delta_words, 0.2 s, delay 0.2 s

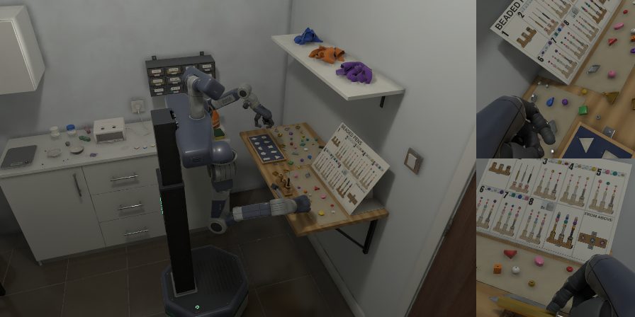R 293 1153 1275, 13 83 54, 91 -31 26, 0, tips 15 36 124, 16 56 125, 7 44 67, -10 40 59, -21 40 54. L 142 998 1741, 0 100 0, -97 0 23, 13, tips 17 -27 107, 17 -67 108, 6 -43 74, -10 -40 66, -21 -39 59. Base. Camera 2062, 0 57 82, 100 0 0

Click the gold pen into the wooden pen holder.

R right 12 up 60 away 17 tipnear 8 ccw 6 tipright 9t501513496i502486494m500500496r500501497l500501497 L right 0 open 1t500500500i500500500m500500500r500500500l501500501 B500500500
